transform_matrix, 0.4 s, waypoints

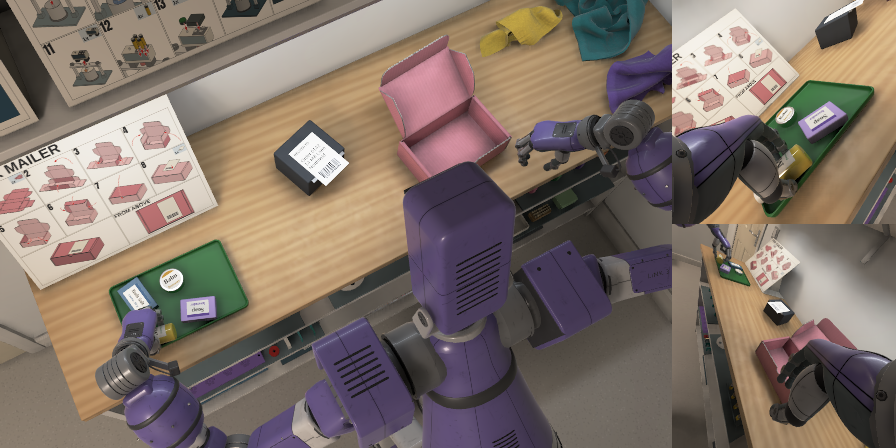R 320 -356 169, 0 0 -100, 76 65 0, 31, tips 15 24 124, 23 70 125, 6 70 125, -10 40 67. L 389 494 28, 0 0 -100, -95 33 0, 30, tips 15 -25 124, 24 -71 125, 6 -69 125, -10 -41 59. Base. Camera -16 302 1367, 32 -18 -93, -46 -89 1
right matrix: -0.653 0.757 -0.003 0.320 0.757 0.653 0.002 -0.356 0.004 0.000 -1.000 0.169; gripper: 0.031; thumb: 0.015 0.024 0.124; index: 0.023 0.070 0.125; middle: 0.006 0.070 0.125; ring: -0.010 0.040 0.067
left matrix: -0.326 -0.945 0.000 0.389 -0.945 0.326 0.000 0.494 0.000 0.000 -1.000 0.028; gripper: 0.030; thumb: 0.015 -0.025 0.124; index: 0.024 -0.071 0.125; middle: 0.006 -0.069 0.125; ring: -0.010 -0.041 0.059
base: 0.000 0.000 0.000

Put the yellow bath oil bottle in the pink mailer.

right matrix: -0.653 0.757 -0.002 0.320 0.757 0.653 0.003 -0.356 0.003 0.000 -1.000 0.170; middle: 0.006 0.069 0.125
left matrix: -0.327 -0.945 -0.001 0.390 -0.945 0.327 0.001 0.494 0.000 0.001 -1.000 0.064; gripper: 0.016; thumb: 0.017 -0.042 0.120; index: 0.022 -0.060 0.122; middle: 0.006 -0.061 0.122; ring: -0.010 -0.042 0.056
